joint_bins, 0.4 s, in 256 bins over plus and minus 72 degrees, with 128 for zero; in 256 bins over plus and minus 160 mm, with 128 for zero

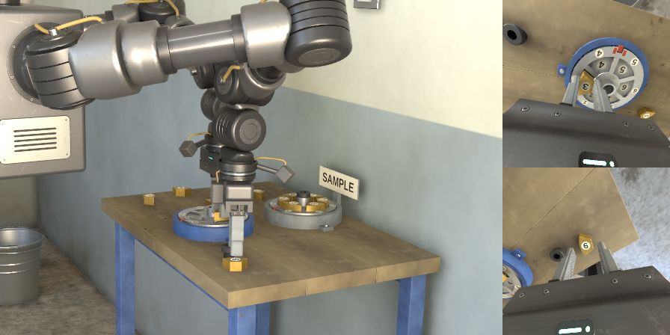R joints 108 40 -126 137 -64 -8 28, 367 -277 46, -1 0 -100, -45 -89 1, 42. L joints 99 -15 -108 85 -70 10 6, 445 -90 54, 0 0 -100, 7 100 0, 25. Torso joints 677. Base. Camera -367 -1484 500, 52 83 -22, 85 -53 3

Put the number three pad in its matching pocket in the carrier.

128 128 128 128 128 128 128 98 127 128 127 128 129 127 128 45 128 128 128 128
